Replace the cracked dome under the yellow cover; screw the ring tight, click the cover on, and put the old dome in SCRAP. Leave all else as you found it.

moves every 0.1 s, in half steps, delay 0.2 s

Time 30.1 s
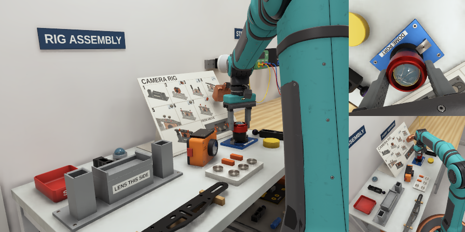C512 R556564491499600500405499469070

R501500498498616499500
R501500498498636499500
R501498498500644500500
R499498498501648498500
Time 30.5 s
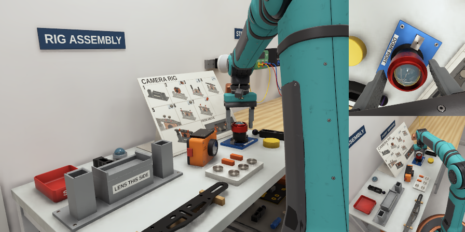C512 R556563491499600500401499513070

R499498498501648498500
R499498498500648500500
R501498498500648500500
R501498498500648500500
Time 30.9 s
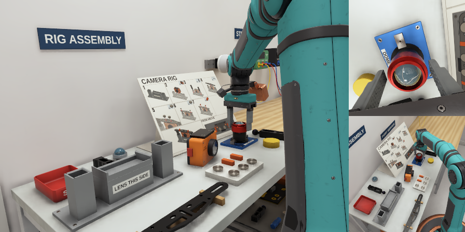C512 R556564491500600500440500580070

R501498498500648500500
R499498498500648500500
R499498498500648500500
R499498498500648500500
